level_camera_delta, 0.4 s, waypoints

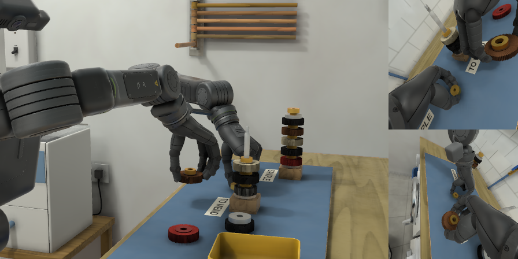R -5 288 1069, -5 100 5, 79 0 61, 47, tips 15 15 124, 21 77 125, 4 77 125, -12 70 122, -28 72 109. L 104 336 1157, 0 100 0, -62 0 79, 21, tips 15 -28 124, 24 -65 125, 7 -64 125, -10 -43 56, -22 -42 51. Camera 1233, 0 18 98, 100 -1 0

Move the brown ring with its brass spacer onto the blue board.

R501544499500500499486t500514498i499492499m500494499r500500500l500500500 L500502500500500500485t502484496i498511497m500504499r500500500l501501500
